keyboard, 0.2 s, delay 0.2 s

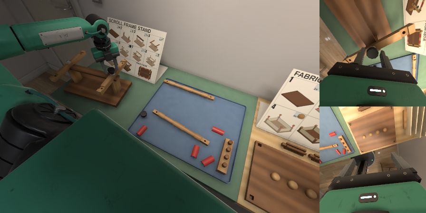R 500 265 62, 0 100 0, 80 0 -60, 110. L -246 471 590, -1 100 -1, 86 1 51, 46. Base. Head 37 53. Camera 653, 0 80 60, 100 0 0

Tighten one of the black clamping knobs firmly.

L> a1 q25
